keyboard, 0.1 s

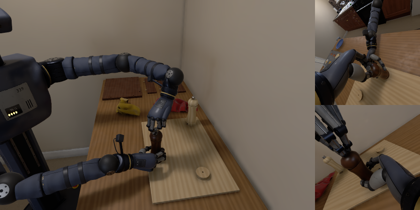R -9 603 612, 38 36 85, 91 -1 -41, 39, tips 16 17 124, 24 71 125, 7 73 125, -10 43 56, -22 42 51. L -8 491 616, 1 100 1, 58 -1 82, 15, tips 16 -31 125, 24 -62 126, 6 -60 126, -10 -43 56, -22 -41 51. Base. Camera 1537, 0 52 85, 100 1 0

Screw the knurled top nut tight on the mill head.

R> x15 L> q11 z12 thumb 0 2 0 index -1 -2 0 middle 0 -3 0 ring 0 1 3 little -1 1 2
